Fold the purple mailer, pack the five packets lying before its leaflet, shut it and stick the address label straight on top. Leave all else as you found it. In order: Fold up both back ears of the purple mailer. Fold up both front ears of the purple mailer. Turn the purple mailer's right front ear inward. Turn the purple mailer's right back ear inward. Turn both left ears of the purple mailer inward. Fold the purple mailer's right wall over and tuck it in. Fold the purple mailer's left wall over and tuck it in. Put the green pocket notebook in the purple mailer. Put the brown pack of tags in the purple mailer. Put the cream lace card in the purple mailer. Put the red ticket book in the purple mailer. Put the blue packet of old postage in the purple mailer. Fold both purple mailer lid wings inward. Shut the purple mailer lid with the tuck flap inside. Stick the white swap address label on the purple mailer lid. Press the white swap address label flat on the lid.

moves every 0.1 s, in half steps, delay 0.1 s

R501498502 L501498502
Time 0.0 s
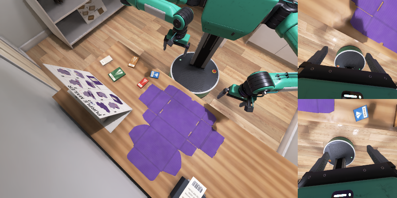C569 R541661383500600500408500539110e476619449 L612673308500600499408500540110e703629323

R501494502 L501492502
R501480502e501482497 L501480502e497484499
R503462501e501464497 L503464501e497466499
R503450501e500458496 L503450501e497458499
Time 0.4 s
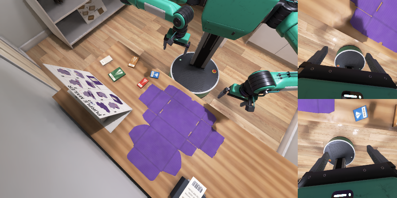C569 R541658383500600500408500539110e476617449 L612670308500600499408500540110e703628323

R503448503e500458496 L503448501e496458500
R501452502e501456497 L501452502e496456500
R501460502e501462497 L501460502e497462499
R501466502e501466497 L501466502e497466499
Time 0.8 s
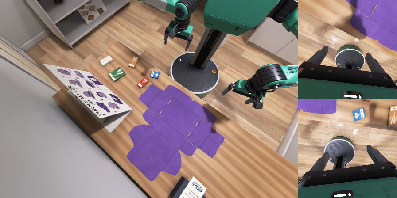C569 R541648383500600500408500539110e476607449 L613659308500600499408500540110e703618323

R503476501e499470498 L501476502e497472499
hold
hold
hold
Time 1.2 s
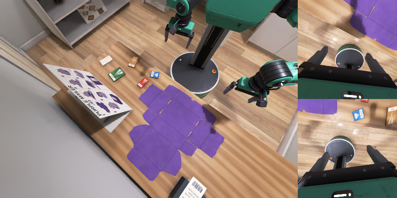C569 R541644383500600500408500539110e476601449 L612656309500600499408500540110e703612323

hold
hold
B502502498
B509508491
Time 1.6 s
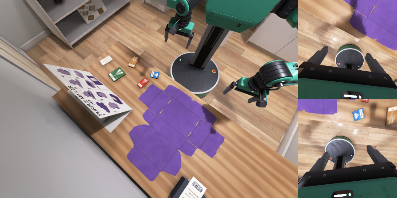C569 R541644383500600500408500539110e476602449 L612656308500600499408500540110e703613323

B518517481
B528526470
B537533462
B543537456
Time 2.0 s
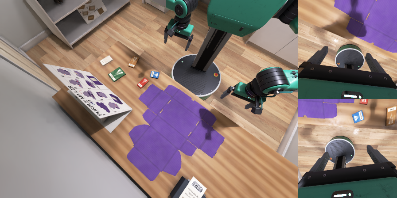C569 R540644378501600500411501545110e479602448 L606656299500600499411500546110e699613311

B546540453
B546540453
B544538455
B539533460
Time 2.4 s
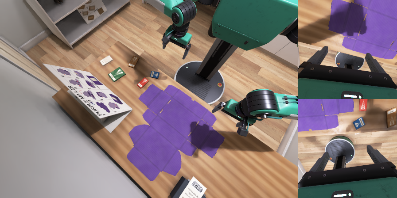C569 R536644367500600500418500557110e485602446 L591656280499600500418500558110e685613279

B531527468
B522520477
B512511487
hold
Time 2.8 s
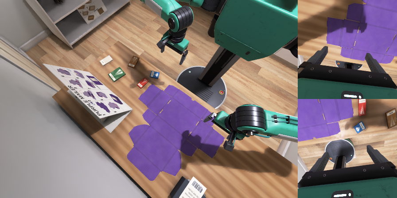C569 R533644360500600500423500564110e489601443 L580656269499600500424500564110e672612258

hold
hold
hold
hold
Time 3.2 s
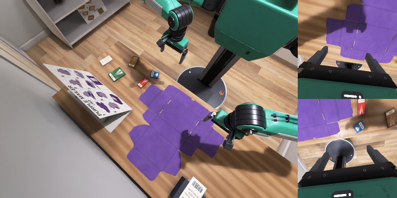C569 R533644361500600500423500564110e490601443 L579655270499600499424500565110e671612256

R502498499
hold
hold
hold
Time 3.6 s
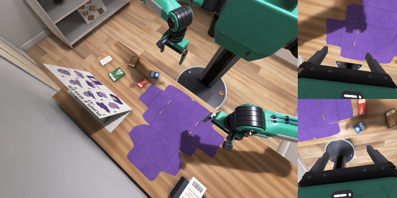C569 R532644361500600500423500564110e490601443 L579656269499600500424500565110e670613256

hold
E498503
E495509
E494512
hold
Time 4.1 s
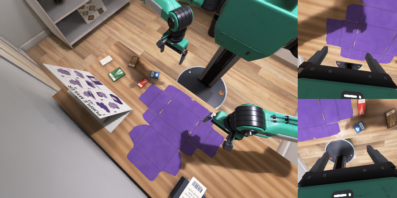C569 R532644361500600500423500564110e490601443 L579656269499600500424500565110e670613257

hold
hold
hold
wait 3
R480520470 L496516483
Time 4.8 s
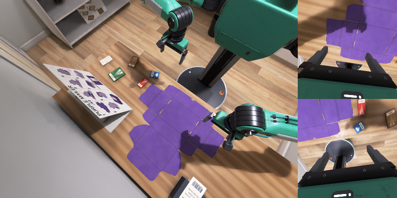C569 R532644361500600500423500564110e490601443 L579656269499600500424500565110e670613257

R457540437 L489532462
R448552421 L485542452
R448550421498500501460e499518446 L487540454500500500460
R449550425498500501460e502516441 L489538457500500500460
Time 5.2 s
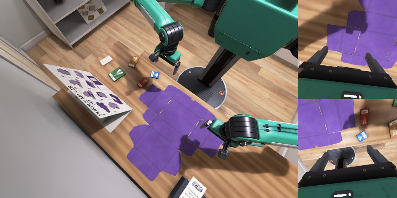C569 R524653348501600500423500564110e489605436 L576663261500600500424500565110e669615257

R449548425498500501460 L489536457500500500460
R448548423498500501460 L487538456498500501460
R448550423498500501460 L485542458498500501460
R448550423500500503461 L486542459500500500460
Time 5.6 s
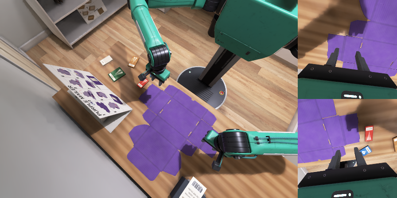C569 R512663331501600500424501565029e489609424 L573671251500600500424500565038e667619257

R450550422 L489544462500500500471
R451552424 L491546471
R452556428 L493546480e481518506
R461564441 L494546487e481518506
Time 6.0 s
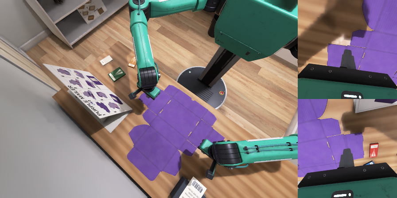C569 R502675315501600501424500565000e492615410 L571682244500600501424500565000e663624258

R470570455 L494546492e484520506
R480578473 L493550495
R489578483 L496546495
R495550494 L499528498
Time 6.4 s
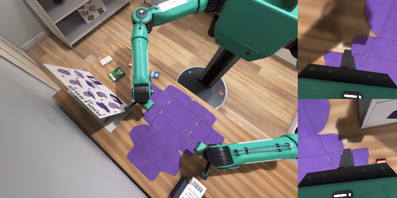C569 R495691306501600501424500565000e496622400 L569693241500600500424500565000e660628259

R500516500
hold
hold
hold
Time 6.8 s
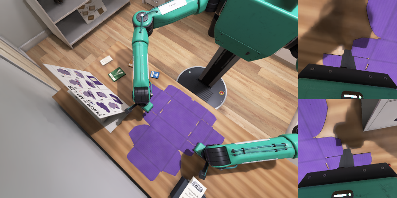C569 R495695305500600500424500565000e496625399 L569695241500600500424500565000e660630259

hold
hold
R504496502 L501496502
hold
hold
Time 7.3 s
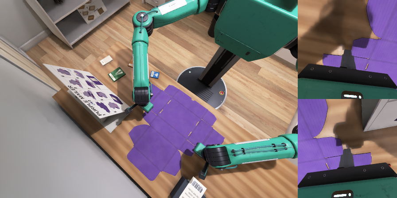C569 R495695305500600500424500565000e496625399 L569695241500600500424500565000e660630259

hold
R500516500 L501516502
R500532500 L503532500
R503536500 L501534502
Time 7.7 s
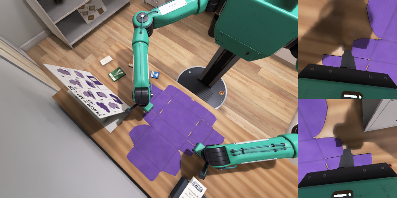C569 R495698305500600500424500565000e497626398 L569697241500600500424500565000e660631260

R503524500e507510489 L500524503
R504512502e505504490 L501512504
Re503502495
hold
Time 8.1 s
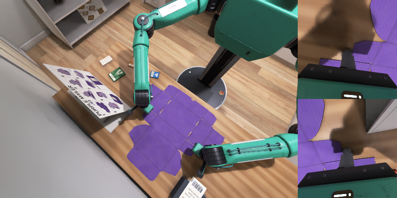C569 R495702305500600500424500565000e497628397 L569701241500600500424500565000e659633260

hold
R512500492 L492500509
R520498486 L485496516
R518486487 L486486514
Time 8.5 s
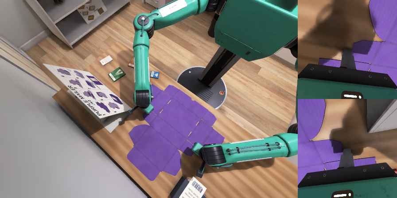C569 R496702304500600500424500565000e497628397 L568701242500600500424501565000e659633260

R516472491 L488472513
R519460489 L486458517
R524456485 L483454520
R527458482 L478458524e481482503
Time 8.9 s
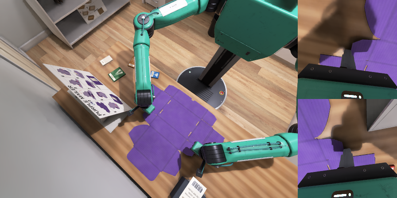C569 R497697303499600501424498565000e498626396 L567696243501600499423502564000e657631260

R528466481 L477466525e480484504
R524482485497498497500 L483482520
hold
hold
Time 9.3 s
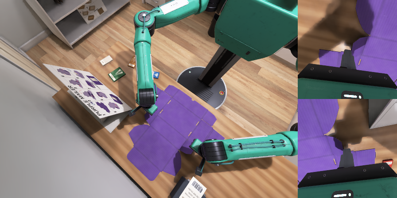C569 R500690301499600501424499565000e498622394 L564689245501600499423501564000e655627260

hold
R493508511496498495500 L510508494504500505500
R480512522494498492500 L526512481506500508500
R472524526492500491500 L532524478508500509500
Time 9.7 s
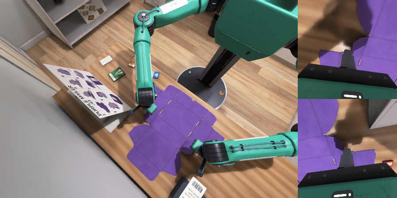C569 R499691302501600499423501564000e498623395 L565690244499600501423499564000e656628260

R478532521494500492500 L527532482506500508500
R490544513495500494500 L513544494505500506500
R503544500496500495500 L500544503504500505500
R517528489 L485528516
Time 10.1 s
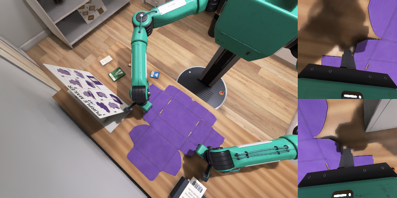C569 R495699305506600495424508564000e496627401 L569698241494600505424492564000e663633259

R526506481 L475506524e475504508
R523480483497500500500 L480482520500500503500e479490503
R522464486495500497500 L481466518502500506500
R527460482494500492500 L477460522506500508500
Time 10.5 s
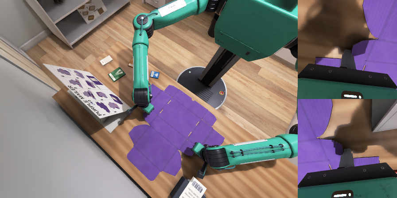C569 R498699302507600494424509564000e497629399 L566698243493600506424491564000e660634260

R532464476492498491500 L471462527508500509500
R538468470491498489500 L465468533509500511500
R542474467491500489500 L460474536509500511500
R544480465494500492500 L460480539506500508500
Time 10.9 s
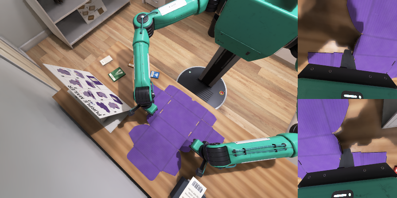C569 R505691297513598488425518563000e497627398 L560691249486598512425482564000e659632260

R545490467 L461488538
R544502468 L460502537
R541516468 L462514535e458502515
R534526471503500503500 L466526531497500497500e455504518
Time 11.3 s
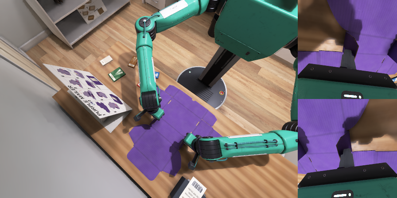C569 R514691290516598487425521563000e500628392 L551690257484598514425479563000e653633262

R529534478505500506500 L474534525495500494500
R520542486505500506500 L483542517494500492500
R510538494505500506500 L492538509493500495500
R500500503505500506500 L503500500493500495500
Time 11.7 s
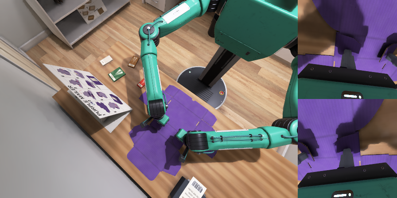C569 R519699285512599490424516564000e504630384 L545698261488599510425485564000e644635265

R492460512502500506500e496470498 L513460491496500495500
R468438530504500507500 L535436473495500494500
R452440551508500509500 L559440461492500491500
R454462573510502512500 L579462467490500488500
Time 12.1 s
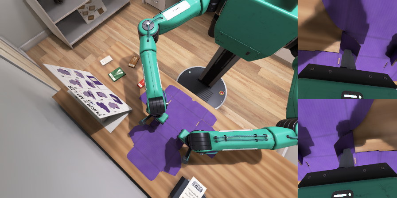C569 R514691289507600494424509564000e503625385 L550690257493600506424491564000e646631264

R474484587510500512500 L592486488490500488500e561482477
R504500594508500506500 L594500518492500491500e568490479
R527506593 L589506543e574498482
R541510591501500502500 L584510555
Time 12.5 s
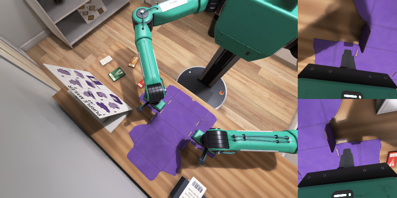C569 R511688307500600499424501565000e496620398 L569687257499600499424500565000e660627259

R545510590 L580510558
R544510589 L580510558
R544510589 L580512558
R545510587 L580512558
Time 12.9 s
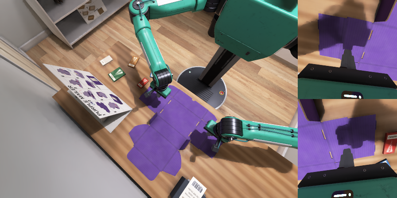C569 R519691327499600499424500564000e491621413 L586690268499600499424500565000e676628257

R545514587 L578514557e561506501
R541524576 L568522552e549506503
R534532558 L552530543e537510503
R520522530502500499500 L526522525
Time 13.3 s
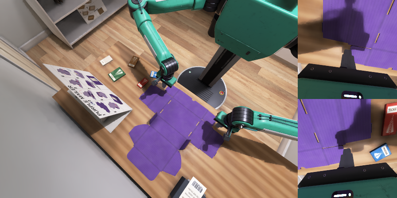C569 R528695343499600499424500564000e489623426 L601694280499600499424500565000e690629257

R508508509 L508508509
L501500502
hold
R503500503 L501500502
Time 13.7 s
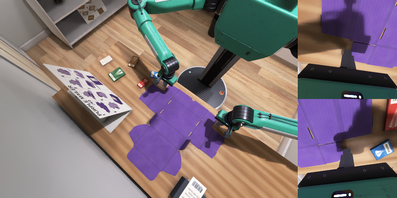C569 R530697346500600500424500565000e489624428 L603696281500600500424500565000e692630257

R504512502 L503512500
R506524500500502500500 L503524497
R506528500 L502528499500502500500
R503522500 L501524502
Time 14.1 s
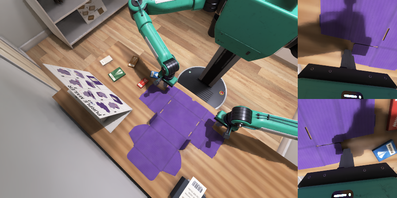C569 R530701346500600500424500565000e489625428 L604700281500600500424500565000e692632257

R503512500 L500512503500500500500
hold
hold
R512504492 L492502509
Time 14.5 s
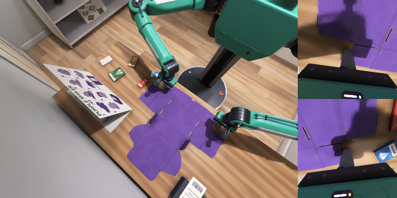C569 R530702346500600500424500565000e489627427 L603702281500600499424500565000e692633257

R520498486 L483498517
R518488487 L485486516
R514474488e500482487 L486472512
R518460487e500478487 L485460516
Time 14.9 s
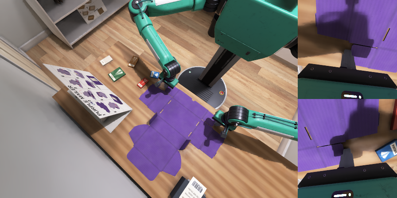C569 R531701345498600502425498566000e490627425 L602700282502600499424502565000e689633257

R524454485 L483456520
R527458482 L478460524
R527466480 L477466525
R521482485 L483482520
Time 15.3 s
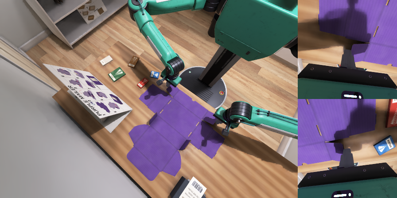C569 R534691342498600501425498566000e490622423 L600691284501600498424502565000e687630257

hold
hold
hold
R493508511495498494500 L512508495505500506500
